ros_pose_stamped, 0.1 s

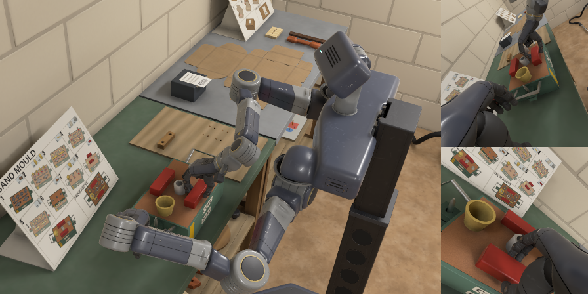R 387 155 973, 9 1 -100, 100 0 9, 38, tips 14 20 124, 23 73 126, 6 73 126, -10 43 56, -22 42 51. L 390 479 1062, 6 -17 -98, -35 92 -17, 62, tips 15 -8 125, 21 -85 126, 4 -85 126, -13 -86 122, -28 -87 109. Base. Camera -123 1276 2109, 29 -73 -61, -91 -42 7
right_pose: {position: {x: 0.3875, y: 0.1545, z: 0.9731}, orientation: {x: 0.705, y: 0.708, z: 0.034, w: 0.030}}
right_gripper: {position: 0.0383}
right_thumb: {thumb_x: 0.0143, thumb_y: 0.0201, thumb_z: 0.1244}
right_index: {index_x: 0.0233, index_y: 0.0733, index_z: 0.1261}
right_middle: {middle_x: 0.0063, middle_y: 0.0735, middle_z: 0.1258}
right_ring: {ring_x: -0.0100, ring_y: 0.0425, ring_z: 0.0564}
right_little: {little_x: -0.0217, little_y: 0.0415, little_z: 0.0513}
left_pose: {position: {x: 0.3904, y: 0.4791, z: 1.0622}, orientation: {x: -0.179, y: 0.980, z: -0.087, w: 0.013}}
left_gripper: {position: 0.0622}
left_thumb: {thumb_x: 0.0150, thumb_y: -0.0078, thumb_z: 0.1245}
left_index: {index_x: 0.0212, index_y: -0.0849, index_z: 0.1256}
left_middle: {middle_x: 0.0038, middle_y: -0.0851, middle_z: 0.1256}
left_ring: {ring_x: -0.0128, ring_y: -0.0858, ring_z: 0.1219}
left_little: {little_x: -0.0277, little_y: -0.0874, little_z: 0.1092}
base: {forward: 0.0000, left: 0.0000, turn_left: 0.000}

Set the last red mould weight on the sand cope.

right_pose: {position: {x: 0.3877, y: 0.1544, z: 0.9729}, orientation: {x: 0.705, y: 0.708, z: 0.034, w: 0.030}}
right_gripper: {position: 0.0433}
right_thumb: {thumb_x: 0.0153, thumb_y: 0.0181, thumb_z: 0.1244}
right_index: {index_x: 0.0234, index_y: 0.0752, index_z: 0.1261}
right_middle: {middle_x: 0.0064, middle_y: 0.0774, middle_z: 0.1258}
right_ring: {ring_x: -0.0100, ring_y: 0.0415, ring_z: 0.0602}
right_little: {little_x: -0.0217, little_y: 0.0405, little_z: 0.0543}
left_pose: {position: {x: 0.3908, y: 0.4789, z: 1.0623}, orientation: {x: -0.179, y: 0.980, z: -0.086, w: 0.012}}
left_thumb: {thumb_x: 0.0150, thumb_y: -0.0079, thumb_z: 0.1245}
left_index: {index_x: 0.0212, index_y: -0.0851, index_z: 0.1256}
left_middle: {middle_x: 0.0038, middle_y: -0.0847, middle_z: 0.1255}
left_ring: {ring_x: -0.0127, ring_y: -0.0853, ring_z: 0.1218}
left_little: {little_x: -0.0278, little_y: -0.0874, little_z: 0.1092}
base: {forward: 0.0000, left: 0.0002, turn_left: 0.000}
